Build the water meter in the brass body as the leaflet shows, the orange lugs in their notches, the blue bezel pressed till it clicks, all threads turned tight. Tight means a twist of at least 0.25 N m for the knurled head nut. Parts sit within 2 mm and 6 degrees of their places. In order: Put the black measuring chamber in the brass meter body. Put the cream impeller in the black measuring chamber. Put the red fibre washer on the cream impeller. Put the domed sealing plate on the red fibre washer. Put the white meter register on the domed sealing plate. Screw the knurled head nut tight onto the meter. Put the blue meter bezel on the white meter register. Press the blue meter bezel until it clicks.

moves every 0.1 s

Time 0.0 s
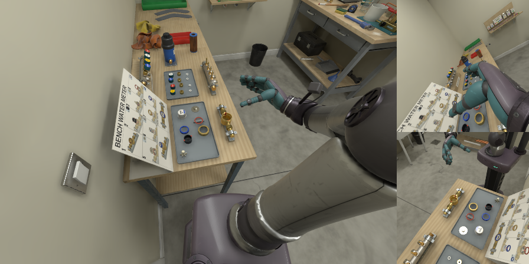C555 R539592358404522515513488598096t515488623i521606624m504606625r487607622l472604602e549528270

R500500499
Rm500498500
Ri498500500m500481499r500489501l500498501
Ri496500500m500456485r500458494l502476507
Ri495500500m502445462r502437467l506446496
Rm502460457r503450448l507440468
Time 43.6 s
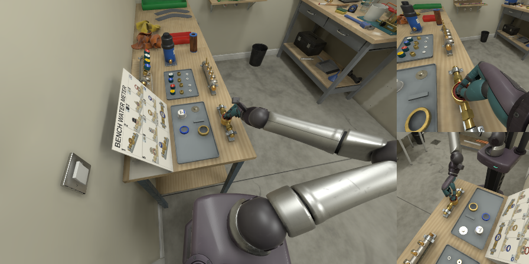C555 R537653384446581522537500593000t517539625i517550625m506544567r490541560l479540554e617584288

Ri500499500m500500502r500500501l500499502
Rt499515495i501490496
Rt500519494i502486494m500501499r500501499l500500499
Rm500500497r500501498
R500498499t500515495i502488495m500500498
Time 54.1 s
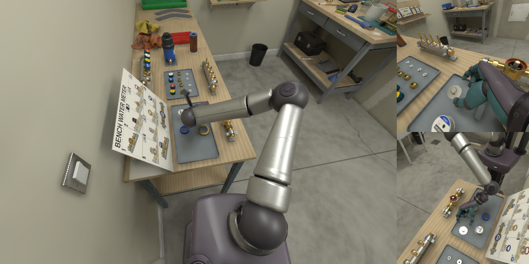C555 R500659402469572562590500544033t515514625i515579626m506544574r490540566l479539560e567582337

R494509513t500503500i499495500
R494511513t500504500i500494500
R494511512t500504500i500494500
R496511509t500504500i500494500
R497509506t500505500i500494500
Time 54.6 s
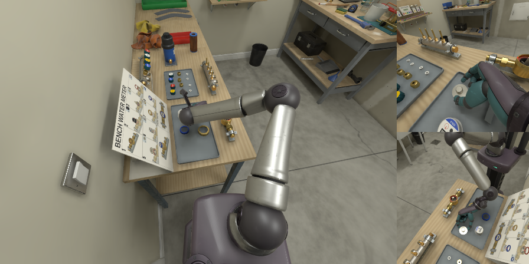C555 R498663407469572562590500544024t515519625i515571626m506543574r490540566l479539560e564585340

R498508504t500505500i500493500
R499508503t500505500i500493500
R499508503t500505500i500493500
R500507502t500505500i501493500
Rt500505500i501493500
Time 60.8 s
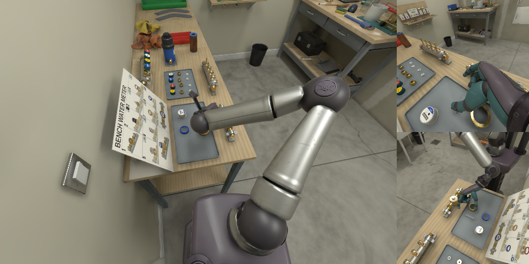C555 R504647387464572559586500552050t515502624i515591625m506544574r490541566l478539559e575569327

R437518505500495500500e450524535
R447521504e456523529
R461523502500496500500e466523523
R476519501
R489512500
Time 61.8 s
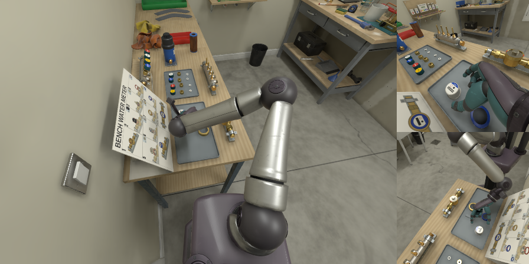C555 R483657389461572557582500557046t515505624i515588625m506544574r490540566l478539559e558579339

R491509514t500505500i500495500
R491511515t500505500i500495500
R492511513i500495500
R493511510t500504500i500495500
R496509507t500504500i500495500
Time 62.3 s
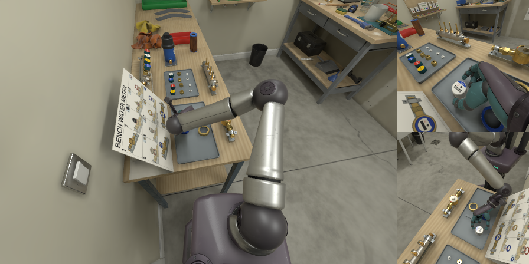C555 R479661395461572557582500557036t515511624i515581625m506544574r490540566l478539559e554583341

R498509504t500504500i500495500
R499506502t500503500i500495500
Rt500504500i500495500
Rt500504500i500495500
Rt500504500i500495500
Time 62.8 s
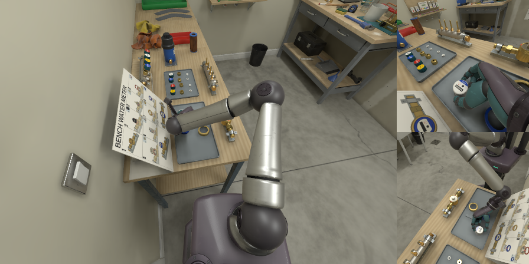C555 R479663396461572557582500557027t515517624i515574626m506544574r490540566l478539559e553585342

Rt500504500i500495500
Rt500504500i500498500
Rt500502500i500497500
Rt500507499i500491498m500500499r500500499l501501499
Rt500512498i501486497m500500497r500500497l501501497
Rt501514497i502485496
R502494498t501516497i502485496m500500497r500500497l501500497
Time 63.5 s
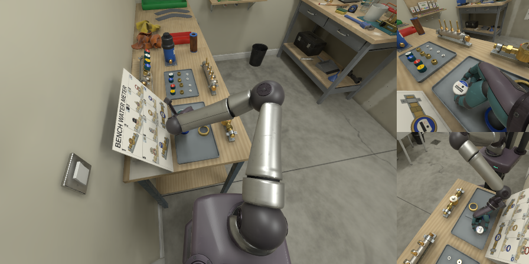C555 R479663396461572557582500557023t515519624i515571625m506544571r490541563l479539557e553585342

R504484498m500500497r500500497
R513473496500499500500m500500497l500500498
R528463493m500500497r500500497l500500498e532473481
R545461489500498500500e547468472
R559464486500498500500m500500497r499501497l500501498e558467463
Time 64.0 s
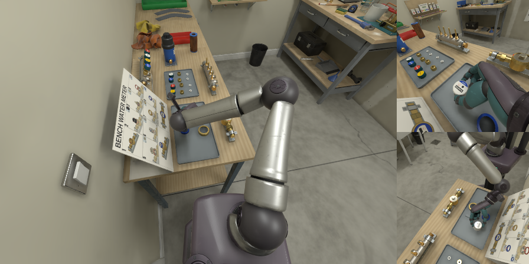C555 R485654394460572556582500557023t515519624i515570625m506544567r491540559l479539554e561578337

R567469484500498500500e562467455
R571474483500498500500m501500497l500501498e562469448
R573476482500498500500e561471440
R574477482500497500500i502486497m500501498r500501499l500501499e558473433
R574480482e554477428
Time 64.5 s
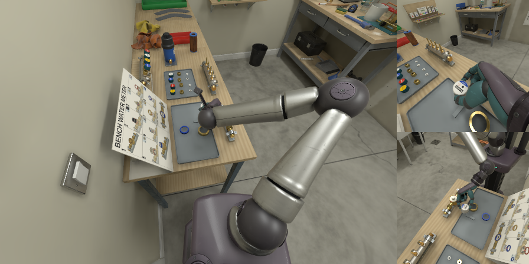C555 R512643388459572555580500560023t515519624i515570625m507544563r490541557l478541551e585565317

R573483482500497500500e549481424
R565492484r500501499e540490434
R551503487
R534509491500499500500
R518509495
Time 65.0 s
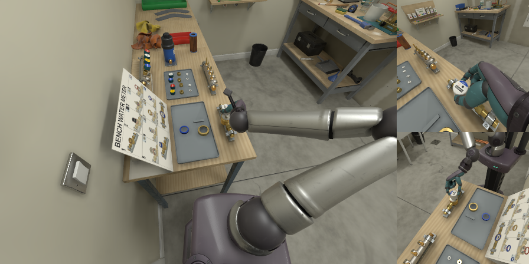C555 R536640383457572554578500562023t515519624i515570625m506545563r490543556l478542551e600561294

hold
hold
hold
hold
R500504500
R500510501
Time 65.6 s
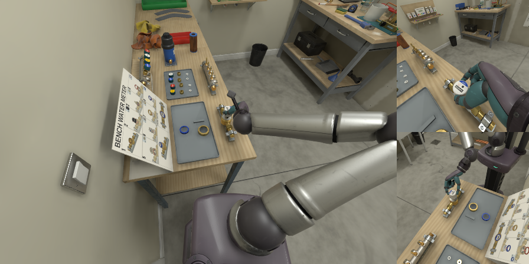C555 R538642382457572554578500562023t515519624i515570625m506545563r490543556l478542551e602562292

R500513501
R500514501
R500513500
R500512499
R500508499
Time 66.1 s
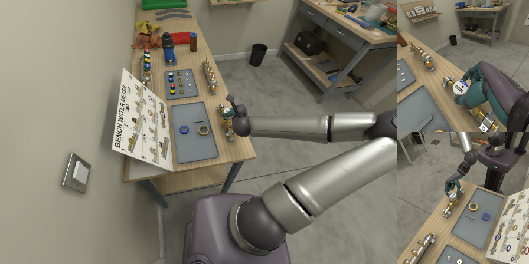C555 R538647383457572554578500562023t515519624i515570625m506545563r490543556l478542551e603566296

R500504498
hold
R500501499
hold
hold
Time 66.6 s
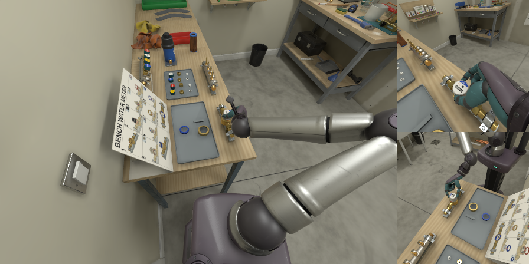C555 R538649383457572554578500562023t515519624i515570625m506545563r490543556l478542551e603567297

R500500499t501508499i501493499
Rt500501500i501500500
R500498499t500498500i500502500
R500496499t500496500i500504500
R499489499499498499500t500490500i500511500m500499503r500499502l500499501
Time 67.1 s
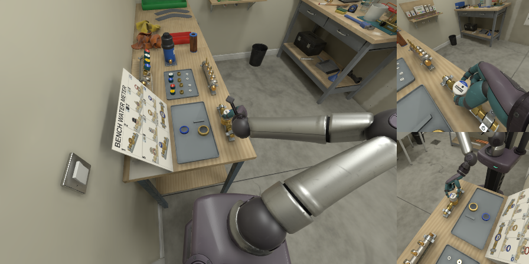C555 R538648383457572554578500562027t515517624i516573625m506545563r490543556l478542551e603567297

R499482499497496497500t500479500i500523500m500499506r500497503l501497503e492481486
R497473498494493494500t500479500i500524500m500500507r500498506l501498505e484467477
R494469496491489491500m500500506r500499504
R487470492489486489500i500505499m500500505l500500502
R481474488488485488500m500500504r500500502l500500502
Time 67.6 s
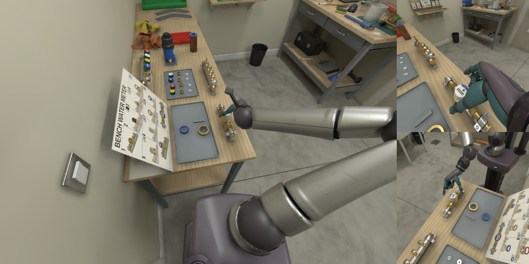C555 R536640381458580543572500570064t515493625i516600626m506544571r490540562l479539556e596555289

R475484484488484487500r500500502
R472494482489484486500r500500502
R471505481489484486500r500500502l500500502
R473512482490484485500r500500502
R476519484490484485500r500500502
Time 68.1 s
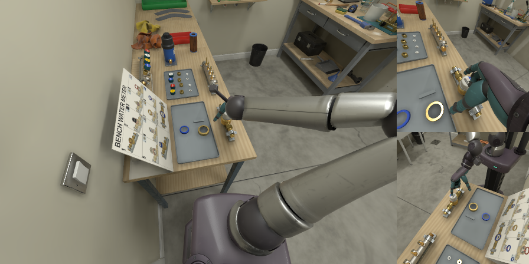C555 R527638374468592521555500584064t515493625i515600625m506544574r490540565l478539559e585545288

R479523486491484484500l501500501
R481527488492484484500
R484530490493484484500
R486532491493485484500
R488531492494485484500
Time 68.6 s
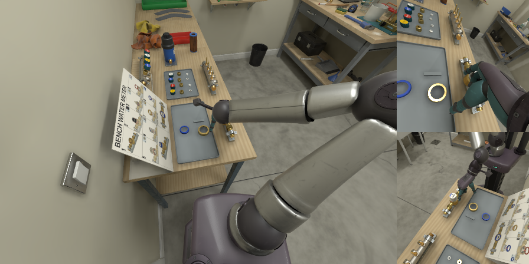C555 R520649369486599505535500593064t515493625i515600625m506544574r490540566l479539560e580547300

R491527494495488486500e488513532
R494520496497490489500
R497512497
R499506498
R500502498500499499500
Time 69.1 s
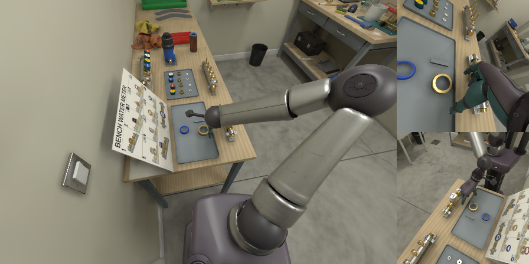C555 R518657368499600500523500597064t515493625i515600625m506544574r490540566l479539560e576551308

hold
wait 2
Ri500501500m500500501
Rt500499500i502502500m499501512
Rt500497499i505504500m498514535
Rt500496499i507504499m499544547
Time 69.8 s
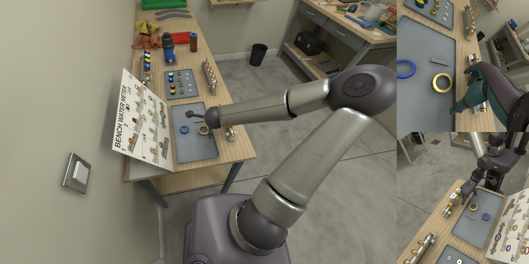C555 R518657368500600500523500597067t515492624i518603625m505545590r490540566l479539560e576551309

Rt500496499i506503500m501557536
Rm502547514
Rm502524501
hold
Ri500501500
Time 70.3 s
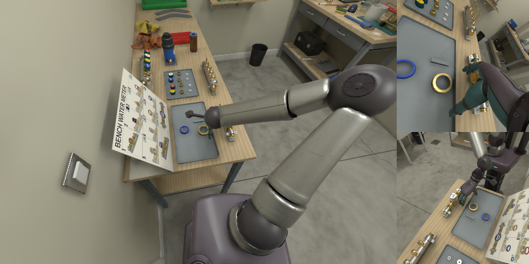C555 R518657368500600500523500597096t515488623i524605624m507606625r490540566l479539560e576551309

hold
hold
hold
R496501501t500509501i500495501m500495500
R491503502
R486507503t500508501i500493501m500495500
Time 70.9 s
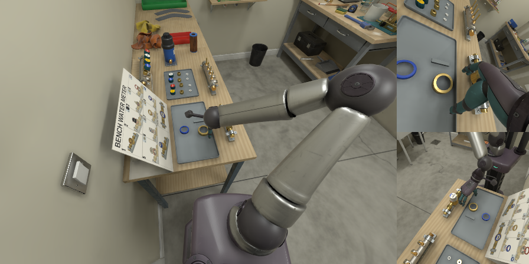C555 R517658368500600500523500597092t515495624i524602625m507603625r490540566l479539560e576552310

R482509503t500506500i500494500m500495500
R482511503t500505500i500495500m500495500
R483512503t500505500i500496500m500495500
R486512502t500505500i500495500m500495500
R489511502t500506500i500495500m500495500
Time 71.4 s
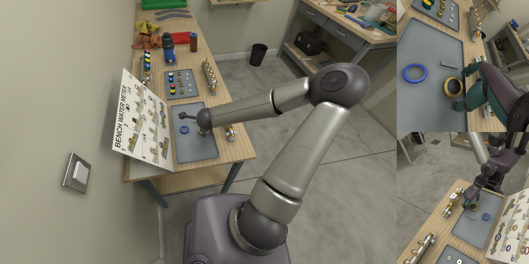C555 R510662369500600500523500597076t515503624i523593626m506595625r490540566l479539560e571556317

R492510501t500505500i500496500m500495500
R495509500t500505500i500495500m500495500
R496508500t500504500i500495500m500495500
R498507500t500504500i500495500m500495500
R499505500t500504500i500495500m500495500
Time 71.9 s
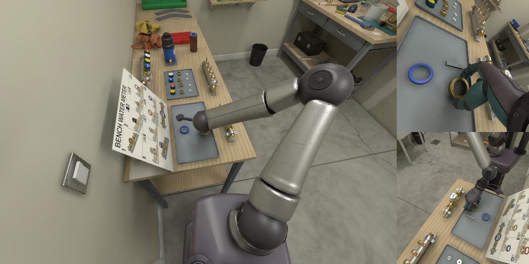C555 R508666370500600500523500597061t515510624i523585625m506587625r490540566l479539560e569559321

Rt500504500i500495500m500495500
Rt500504500i500495500m500495500
Rt500499500i500501500m500495500
Rt500504500i500498500m500498500
Rt501516498i500493499m500494499r500500498l500501498
Rt502528495i499487498m500489497r500500497l500500497
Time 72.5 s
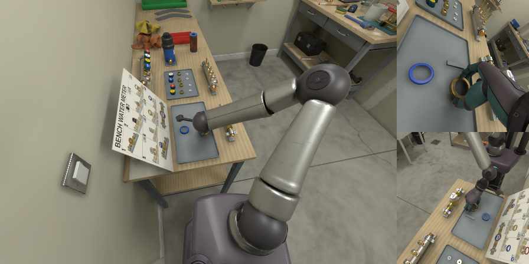C555 R507667370500600500523500597054t515513624i524581625m506582625r490540565l479539558e569559322

Rt502530494i499486498m500487497r500500497
Rt502530494i499484498m499485497r500500497l501500497
Rr500500497
Rr500500497l501501498
Ri498485498r500500497l500500498
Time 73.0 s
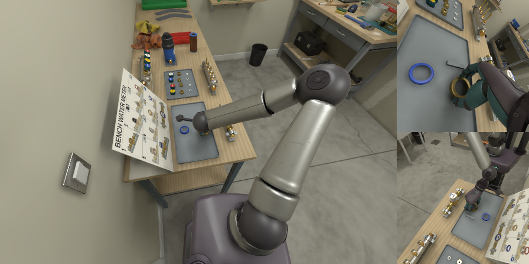C555 R507667370500600500523500597052t515514624i524580625m506581625r490540560l479540554e569559322

R500495499
R500486499500499500500m500486497r500501497l500500498e504494492
R502472500500498500500e507485482
R506457501500496500500e511476469
R515448505500495500500r499501499l500501499e517472458
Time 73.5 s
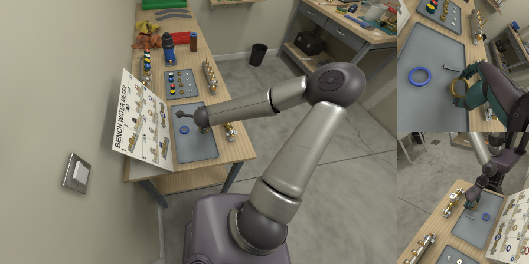C555 R508658370500600500521500598052t515513624i524580625m506581625r490541557l479540552e571556317

R527446510500494500500e523474452
R539451516500493500500e529481451
R549458520500493500500t502531493r500501499l500501499e533489454
R555465523500493500500e535497460
R558471524501493500500e536505466
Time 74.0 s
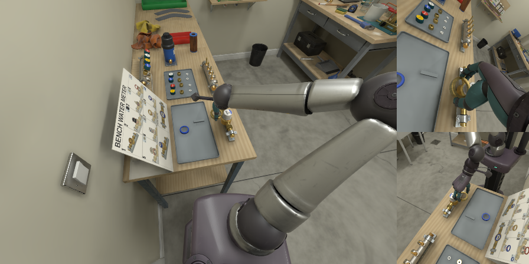C555 R524641378500600499512501599052t515514624i524580625m506581625r490542556l478542551e581548299

R552483521501494500500e532510477
R539498515501495500500e525512489
R524507509500496500500e516510498
R512509504
hold
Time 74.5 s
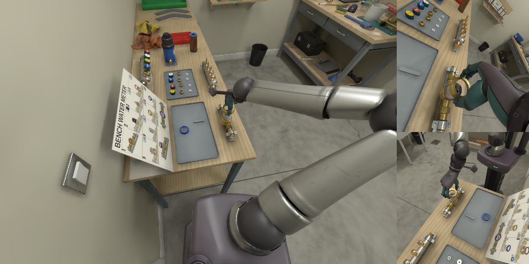C555 R537640383500600500506500600052t515514624i524580625m506581625r490542556l478542551e591552294

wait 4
R499499499
hold
hold
hold
R499504499
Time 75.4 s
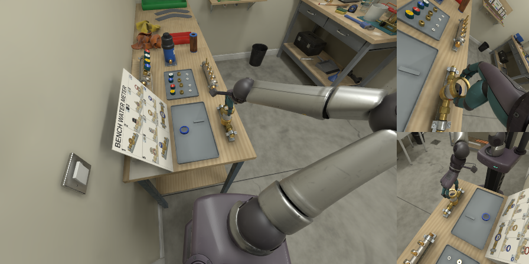C555 R537641383500600500506500600052t515514624i524580625m506581625r490542556l478542551e591552294

R498509498
R498514498
R499516498
R500516498
R501516498
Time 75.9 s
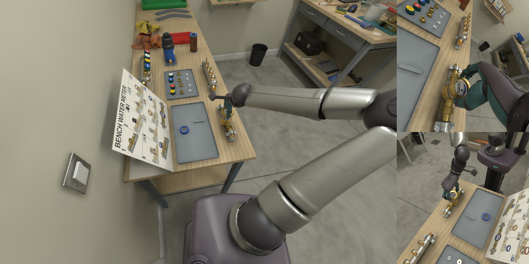C555 R537646383500600500506500600052t515514624i524580625m506581625r490542556l478542551e591554297

R500516498
R500516499
R500515499
R500513499500504500500
R500509499500522500500
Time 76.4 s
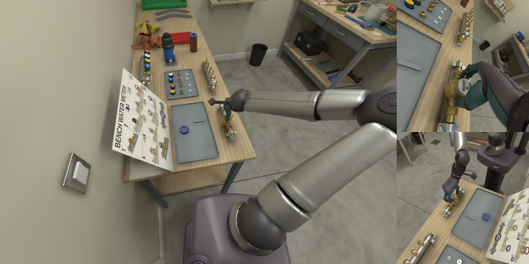C555 R537652383500600499508501600052t515514624i524580625m506581625r490542556l478542551e591556300

R500505499500543500500e469496527
R500501500501561500500e457497538
R500500500501571499500
R500500500501575499500t505530493r500501500
R500500499500574499500
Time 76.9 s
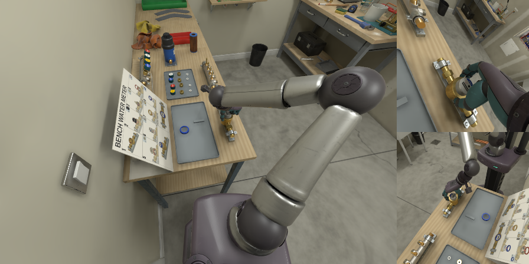C555 R537653383499600500579501562052t513513624i524580625m506581625r490543556l478542551e577555313

R500500498500556499500
R499500498
hold
hold
hold
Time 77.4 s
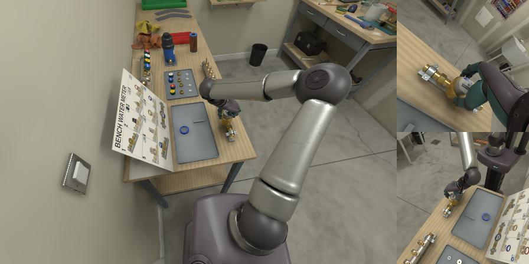C555 R537653383500600500596500527052t515514624i524581625m506582625r490543556l478542551e568558321

hold
R500501499t502517497i499491499m500491498
R500501500t500501500i500499500m500499500
R501501502500501499500t500498500i500502500m500502500
R502500505500501498500t500496500i500504500m500504500
R506499511499500495500t500490500i500509500m500509500r500499502l500499501
R511498517498500494500t501486500i500510500m500511500r500497503l500499503
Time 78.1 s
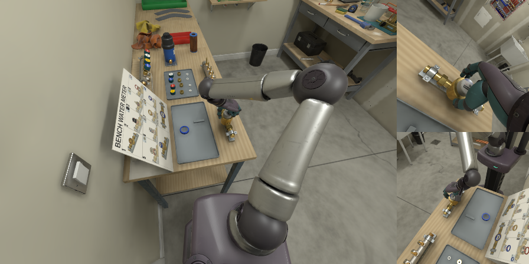C555 R537654384502600500596498527063t515508624i524586625m506587625r490543556l478541551e568559323

R518499522495500495500t500490500m500506500r500498506l501498506
R525500524492500499500t500497500i500502500r500499504
R531502521492500505500t500501500r500500503l500500502
R536503514495501509500t500505501r500500502l500500502e528510494
R538503500500501511500t498508501r500500502
